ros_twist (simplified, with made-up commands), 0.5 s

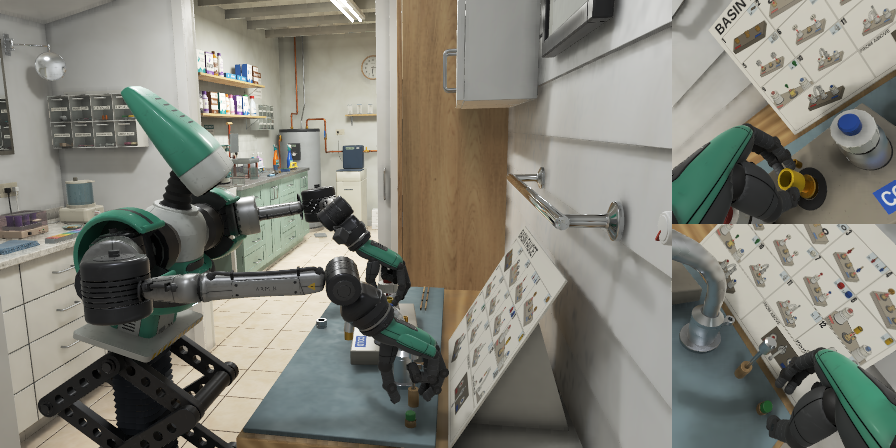R 658 -361 66, 2 0 -100, 90 43 2, 34, tips 15 22 124, 24 71 125, 6 71 125, -10 40 66, -21 39 60. L 585 -1 100, 4 6 -100, -99 -10 -5, 18, tips 15 -28 124, 24 -60 125, 6 -62 125, -10 -42 56, -22 -42 51. Base. Camera 713 -1161 470, -20 96 -17, 98 20 -2

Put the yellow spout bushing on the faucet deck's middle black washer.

right_twist: {linear: {x: 0.000, y: 0.000, z: 0.000}, angular: {x: 0.00, y: 0.00, z: 0.00}}
right_gripper: {position: 0.034}
right_thumb: {thumb_x: 0.000, thumb_y: 0.000, thumb_z: 0.000}
right_index: {index_x: 0.000, index_y: 0.000, index_z: 0.000}
right_middle: {middle_x: 0.000, middle_y: 0.000, middle_z: 0.000}
right_ring: {ring_x: 0.000, ring_y: 0.000, ring_z: 0.000}
right_little: {little_x: 0.000, little_y: 0.000, little_z: 0.000}
left_twist: {linear: {x: -0.001, y: 0.001, z: -0.025}, angular: {x: 0.00, y: 0.00, z: 0.00}}
left_gripper: {position: 0.003}
left_thumb: {thumb_x: 0.000, thumb_y: 0.000, thumb_z: 0.000}
left_index: {index_x: 0.000, index_y: 0.000, index_z: 0.000}
left_middle: {middle_x: 0.000, middle_y: 0.000, middle_z: 0.000}
left_ring: {ring_x: 0.000, ring_y: 0.000, ring_z: 0.000}
left_little: {little_x: 0.000, little_y: 0.000, little_z: 0.000}
cmd_vel: {linear: {x: 0.000, y: 0.000}, angular: {z: 0.000}}
